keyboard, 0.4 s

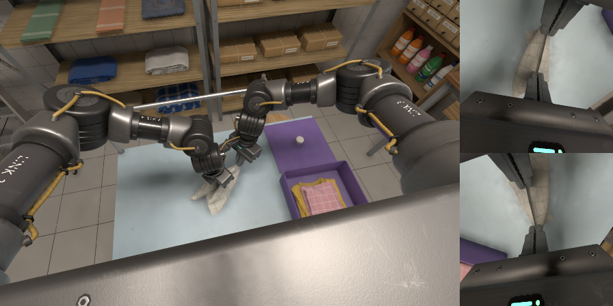R 35 689 358, -14 98 -13, -70 0 71, 2. L -29 689 296, 15 98 15, 70 0 -71, 2. Base. Head -12 60. Camera 796, 0 87 50, 100 0 0

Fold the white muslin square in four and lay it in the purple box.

R> d1 x1 L> d2 f2 x1
